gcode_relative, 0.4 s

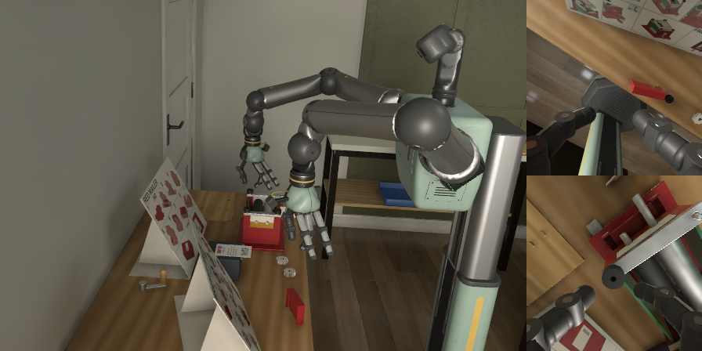R 586 -404 177, 0 0 -100, -84 54 0, 35, tips 0 -27 144, 23 103 129, 0 25 146, -23 102 130. L 440 297 308, -1 0 -100, 50 -87 0, 34, tips 0 27 145, 23 -103 129, 0 -25 147, -23 -103 129. Base. Camera 520 1474 909, 1 -94 -35, -100 -3 6

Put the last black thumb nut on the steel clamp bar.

T1 G91 G1 X-23.2 Y71.9 Z-1.1 A0.0 B0.0 C7.1 S36.4
T2 G91 G1 X-0.1 Y-0.3 Z0.1 A0.0 B0.0 C0.0 S33.3
